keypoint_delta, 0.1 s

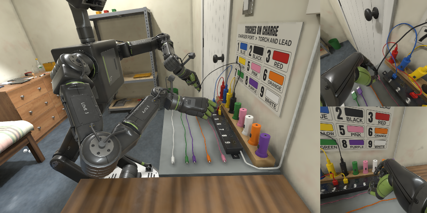R 163 333 578, 58 73 36, 77 -33 -55, 10, tips 18 29 107, 18 65 108, 7 43 74, -10 40 66, -21 39 60. L 184 327 857, 47 85 -24, -40 -4 -91, 4, tips 12 -33 124, 16 -60 126, 7 -44 64, -10 -43 57, -21 -41 51. Base. Camera 1241, -5 44 90, 99 11 0

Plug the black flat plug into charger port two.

R491499486481517487477520497t500500500i500500500r500500500l500500500 L501503486509498506503498498t502489497i502511497m500500500r500500500l500500500 B500500500
